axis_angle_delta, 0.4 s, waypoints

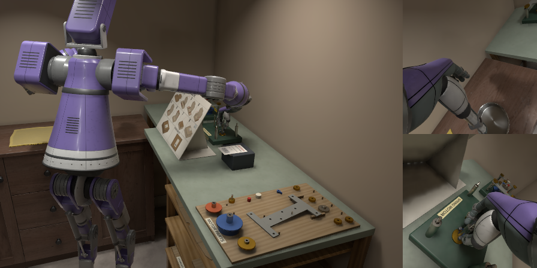R 445 -521 81, 4 4 -100, 76 65 5, 21, tips 15 29 124, 24 65 125, 6 65 125, -10 41 62. L 496 175 245, 0 0 -100, -100 0 0, 96, tips 15 12 123, 21 -106 124, 4 -106 125, -13 -107 122. Base. Camera -1182 -595 725, 91 11 -39, 13 -99 4

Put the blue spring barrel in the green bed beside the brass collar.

right position: -2.1 -0.7 4.5; rotation: -0.18 0.08 0.98 2.5; gripper: 2.7; thumb: 0.0 -0.3 0.1; index: 0.0 0.3 0.0; middle: 0.0 0.3 0.0; ring: 0.0 -0.1 0.3
left position: 0.0 0.0 0.0
